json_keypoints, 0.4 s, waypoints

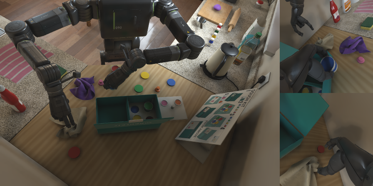R 533 -346 182, 1 1 -100, 98 18 1, 74, tips 15 2 125, 24 91 126, 6 91 125, -10 40 66, -21 39 60. L 374 -123 167, -15 -7 -99, -38 92 0, 45, tips 16 -13 124, 24 -73 125, 7 -72 125, -10 -43 56, -22 -42 51. Base. Camera 926 -199 988, -49 22 -85, 22 97 12
{"right": {"points": [532.1, -346.4, 302.2, 486.8, -354.0, 181.9, 579.2, -337.2, 182.6], "thumb": [14.9, 2.3, 124.5], "index": [24.1, 91.1, 125.9], "middle": [6.3, 91.4, 125.1], "ring": [-9.9, 40.0, 66.1], "little": [-21.5, 38.8, 59.7]}, "left": {"points": [392.7, -115.1, 285.6, 361.9, -93.3, 167.2, 386.6, -153.0, 167.4], "thumb": [16.0, -13.1, 124.2], "index": [23.6, -73.0, 125.2], "middle": [6.6, -72.4, 124.7], "ring": [-10.1, -43.3, 55.7], "little": [-21.9, -41.7, 50.6]}, "base": [0.0, 0.0, 0.000]}

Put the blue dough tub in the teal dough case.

{"right": {"points": [532.2, -345.8, 302.4, 486.6, -353.6, 182.0, 579.4, -336.8, 182.8], "index": [24.0, 90.5, 125.8], "middle": [6.2, 90.7, 125.2], "ring": [-10.0, 39.9, 65.7], "little": [-21.4, 38.8, 59.6]}, "left": {"points": [487.4, 4.2, 280.5, 454.8, 8.2, 162.4, 488.7, -28.7, 162.4], "thumb": [17.0, -25.9, 122.5], "index": [22.7, -65.9, 123.8], "middle": [6.4, -66.7, 124.0], "ring": [-10.2, -43.6, 55.6], "little": [-21.3, -41.3, 51.0]}}
